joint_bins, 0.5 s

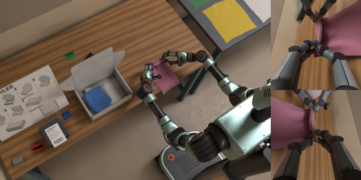R joints 13 -5 78 53 -51 -43, 633 -50 882, 62 66 -41, 56 -1 83, 0, tips 0 -6 146, 12 5 147, -12 5 147. L joints 13 -4 77 53 -52 -44, 634 48 881, 61 -67 -42, -56 1 -83, 0, tips 0 8 145, 12 -3 146, -12 -4 147. Torso joints 761. Base. Camera 76 652 2476, 28 -25 -93, -56 -83 6

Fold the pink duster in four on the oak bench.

138 129 113 133 132 123 0 128 128 128 128 128 128 128 128 128 138 129 111 135 133 121 0 128 128 128 128 128 128 128 128 128 128 128 128 128
